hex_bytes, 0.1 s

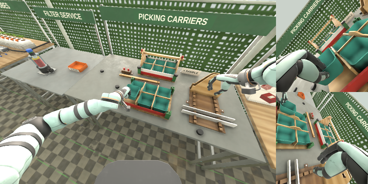R 358 336 303, 0 100 0, -34 0 94, 19, tips 12 24 104, 17 55 106, 4 55 106. L -59 470 383, 12 94 33, -31 35 -88, 0, tips 13 -31 104, 18 -43 106, 3 -45 105. Base. Head 0 42. Camera 577, 0 75 66, 100 0 0

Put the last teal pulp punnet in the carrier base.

800800800800800800C4C8008008008008008008008008007FE82C8857F67ED7E8FFF800800800800800800800800800800800800800800
